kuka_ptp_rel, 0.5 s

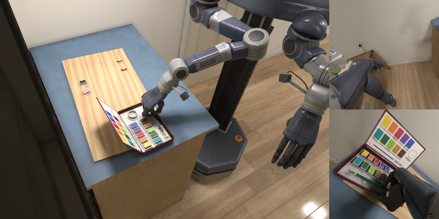R joints -62 90 108 104 -74 -37 -18, 506 -188 29, -1 1 -100, 85 -52 -2, 0, tips 18 37 106, 19 54 108, 6 45 65, -10 42 57, -22 41 52. L joints 51 80 -50 95 60 -99 28, 537 282 247, 0 0 -100, -100 0 0, 96, tips 15 12 123, 21 -106 124, 4 -106 125, -13 -107 122, -28 -104 102. Torso joints 521. Base. Camera 1093 145 877, -58 -28 -76, -51 86 8

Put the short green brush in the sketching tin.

R: PTP_REL {A1 0.06, A2 -0.89, A3 0.54, A4 -0.50, A5 0.71, A6 0.40, A7 -0.06}
R: GRIP(0.3)
